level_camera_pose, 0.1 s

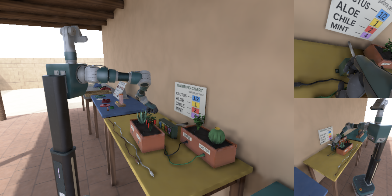R 45 489 1428, 1 98 18, 99 1 -12, 17, tips 17 24 106, 17 69 108, 6 43 74, -10 41 66, -22 40 59. Base. Camera 626, 0 23 97, 100 1 0
R511622607501598518599501488017t500500500i500500500m500500500r500500500l500500500 B500500500

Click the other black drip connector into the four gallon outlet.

R509630614498599515600501505017i499500500m500500499l500500499
